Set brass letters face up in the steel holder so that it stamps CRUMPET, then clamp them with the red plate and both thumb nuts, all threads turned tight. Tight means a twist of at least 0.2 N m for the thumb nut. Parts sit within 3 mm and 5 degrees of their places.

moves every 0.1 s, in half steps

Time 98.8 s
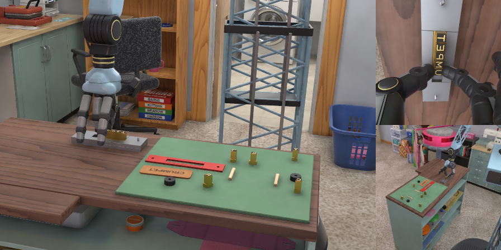C522 R446632582500600493476493403009t500483675i530595677m500515678r470594677e468459632

hold
hold
R500500500t500506498m500490496
Rt500501499m500498499
R499498502t500499500m500501500
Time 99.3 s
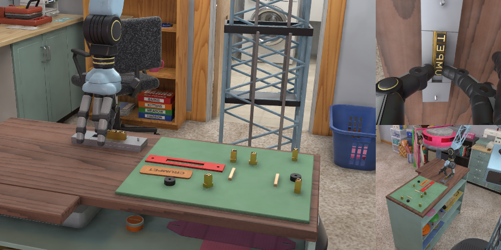C522 R446632582500600493476493403010t500482675i530595677m500515678r470594677e468459632

hold
Rt500499500
Rt500499500m500500499
Rt500496500m500503500
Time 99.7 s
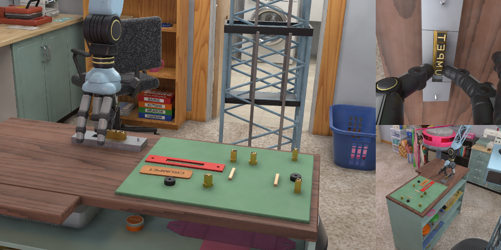C522 R446632582500600493476493403013t500481676i530595677m500517678r470594677e468459632

R500496500t500493500i500512493m500507500r500513494
R500476500t500494500i500520488r500519489
R505456496t500497500i500522486m500504500r500518489
R525438478500494500500t500499500i500516489r500514490
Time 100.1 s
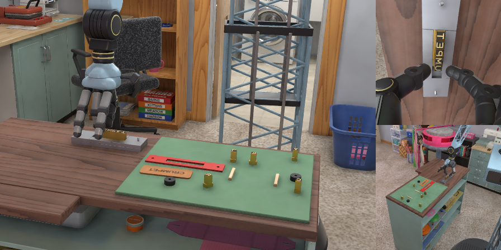C522 R446627581499600493476493403025t500475676i530613666m500523678r470611668e469454632

R545434458500482500500i500511492r500513490e519444489
R561450442500460500500i500506495
R570474436501438498500i500503497r500506495
R572492433503426499500i500502498
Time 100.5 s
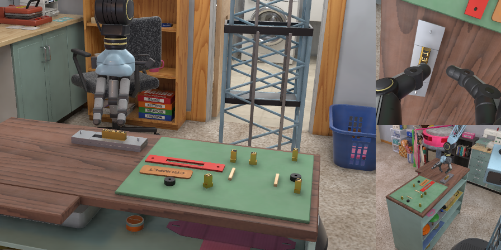C522 R458616570502600493505493400025t500475676i530622660m500524678r470623658e472446629

R568498435502424501500i500504496
R567500437500424500500
R566500438498424499500
R566500438498426499500i500503497
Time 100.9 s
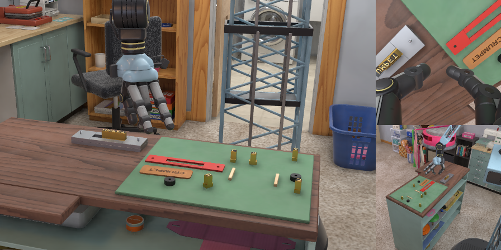C522 R473616556505600496559494420025t500475676i530621660m500524678r470624657e474451624

R566500438499426502500e508534477
R567500437499424502500e511534476
R566500438500424500500
R564500437500426500500i500503497
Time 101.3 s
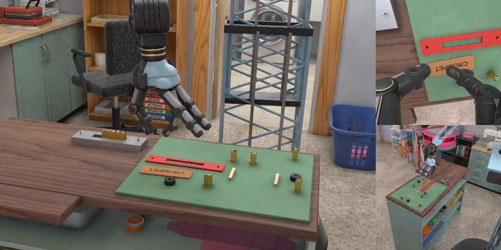C522 R487616543506600499594494466025t500475676i530621661m500524678r470624657e477459618

R566500438498426499500
R569500438497424501500
R567500439499424502500i500503497e530534462
R571502434499426502500
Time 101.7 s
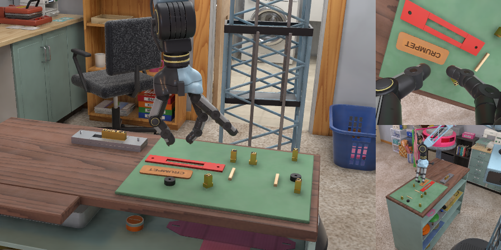C522 R502616529506600502597494523025t500475676i530619662m500524678r470624657e483467610

R572506433498430499500i500503497
R572518433498448499500i500503497
R567530439499468502500i500503497
R546540461499486502500
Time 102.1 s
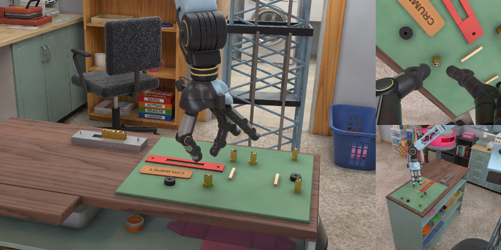C522 R517620515505600504580494559025t500475676i530616664m500524678r470624657e494477599

R518542483e519542486
R499526497
R499508502i500506495
hold
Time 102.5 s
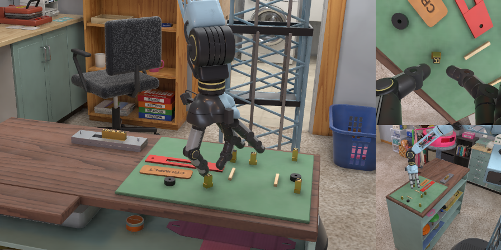C522 R520626513505600504579494561025t500475676i530616664m500524678r470624657e497482597

hold
R491520506500498500500t500501500i500507493m500498500
R485540512t500504500m500495500
R490536508
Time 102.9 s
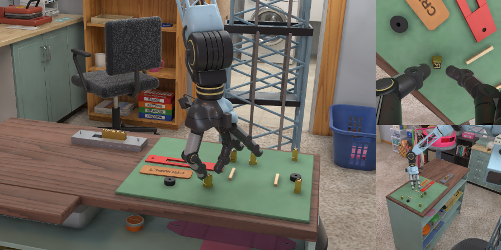C522 R518630514505600504579494561023t500476676i530619662m500522678r470624657e497485597

R498518503t500504500m500495500
R500506500t500504500m500495500
Rt500504500m500495500
Rt500504500
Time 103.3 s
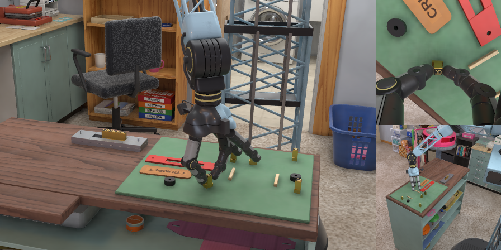C522 R518633514505600504579494561012t500481676i530619662m500516678r470624657e497487597

Rt500502499i500505495m500496498
Rt500506497i500502498m500489495r500495504
Rt500510496i500498502m500483492r500493506
Rt500511496i500495504m500483493r500492506
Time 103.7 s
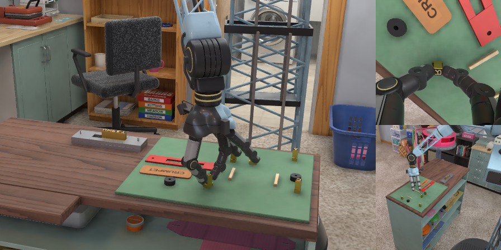C522 R518633514505600504579494561009t500482675i530617664m500514677r470620660e497487597

Ri500494504m500483493r500492506
Ri500494504r500492506
Ri500494504r500492505
Ri500492505r500492505
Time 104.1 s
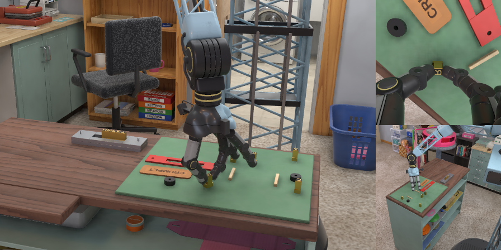C522 R518633514505600504579494561009t500482675i530610669m500514677r470611668e497487597

Rr500492505
Ri500495503r500492505
R500496500i500496502r500492505
R500478500
